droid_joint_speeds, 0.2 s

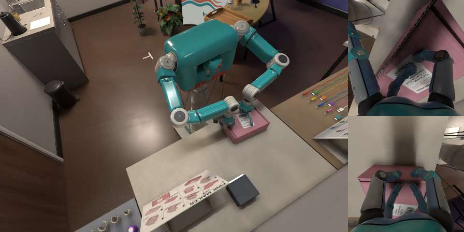R joints 64 31 -68 102 68 -90 -51, 404 -84 89, 1 1 -100, -64 77 0, 30, tips 0 -21 123, 22 0 123, 0 22 123, -22 0 123. L joints 64 29 -71 101 66 -89 -24, 401 71 77, 4 0 -100, 26 96 1, 1, tips 0 29 113, 100 0 105, 0 15 95, -97 0 107. Torso joints 471. Base. Camera 765 -564 1035, -53 21 -82, 51 85 -11

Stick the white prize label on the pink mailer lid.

[0.00, 0.00, 0.00, 0.00, 0.00, 0.00, 0.00, 0.76, 0.000, 0.000, 0.000, 0.000, 0.000, 0.000, 0.000, 0.000, 0.000, 0.000, 0.000, 0.000, 0.03, -0.01, 0.02, 0.00, 0.03, -0.02, 0.01, 1.00, 0.000, 0.000, 0.000, 0.000, 0.000, 0.000, 0.000, 0.000, 0.000, 0.000, 0.000, 0.000, 0.000, 0.000, 0.000, 0.00]
